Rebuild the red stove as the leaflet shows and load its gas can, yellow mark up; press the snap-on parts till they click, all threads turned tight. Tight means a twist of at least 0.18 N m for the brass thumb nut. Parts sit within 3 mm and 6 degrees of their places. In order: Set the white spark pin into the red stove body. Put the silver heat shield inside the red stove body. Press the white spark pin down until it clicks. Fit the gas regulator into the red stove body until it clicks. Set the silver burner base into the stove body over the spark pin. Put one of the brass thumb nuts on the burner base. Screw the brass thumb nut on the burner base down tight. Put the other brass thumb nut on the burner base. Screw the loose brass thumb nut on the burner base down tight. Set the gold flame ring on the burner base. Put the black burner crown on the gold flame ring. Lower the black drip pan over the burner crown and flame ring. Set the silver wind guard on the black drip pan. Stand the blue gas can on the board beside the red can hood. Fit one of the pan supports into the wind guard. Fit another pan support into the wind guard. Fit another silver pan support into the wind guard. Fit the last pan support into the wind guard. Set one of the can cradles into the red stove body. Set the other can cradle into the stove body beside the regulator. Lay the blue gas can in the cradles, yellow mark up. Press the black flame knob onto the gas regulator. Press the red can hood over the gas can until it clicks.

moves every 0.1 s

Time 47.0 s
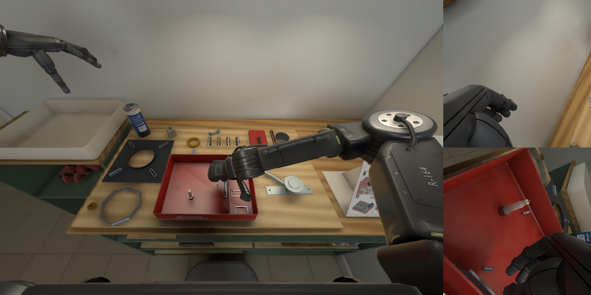C548 R500620318519591537402516512010t512535605i521558607m505556605r491536547l482535542e587555303 L410542347517595526449531419081t513510603i518411604m503410605r489410602l476412586e375536251 E500548

R499494499t500490499i500496498m501498500r500498508l500497507
R496486498t500486499i500500498m501502500r500498508l501498507e495489502
R489481495498502503500l500499504e493489503
R480481491494504507500e489493505 Le501498502
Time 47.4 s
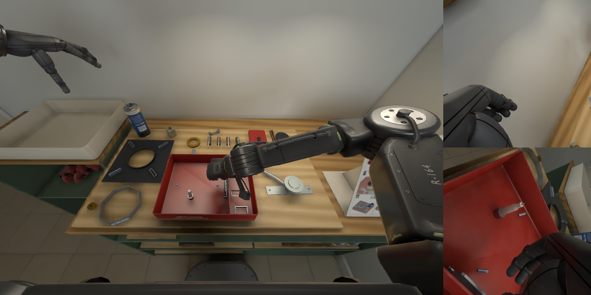C548 R499616317519591537402515512020t512523604i520556605m505557605r491534555l482533549e585552303 L410542347517595526449531419081t513510603i518411604m503410605r489410602l476412586e374536251 E500548

R471483487490506511500l500500501
R465485484488506513500
R462487482487507515500
R461487482488507515500
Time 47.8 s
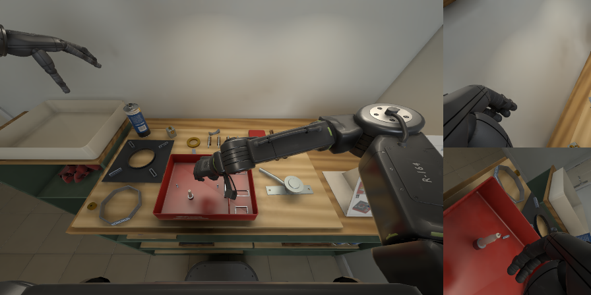C548 R487611312508597524402504518025t512521604i520558605m505558605r491534555l482533550e580554305 L410542347517595526449531419081t513510603i518411604m503410605r489410602l476412586e375536251 E500548

R463489483488507515500
R465493484488507515500
R474502487491505511500
R485512491495503507500
